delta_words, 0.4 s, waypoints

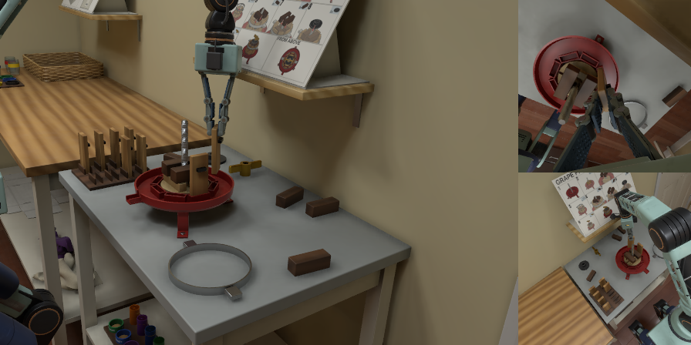R -81 332 1100, -1 99 -16, 99 -2 -15, 11. Base. Camera 550, 2 37 93, 100 -5 0

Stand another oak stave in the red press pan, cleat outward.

R left 4 down 25 near 9 tipnear 1 cw 1 tipleft 1 close 11 B501501500
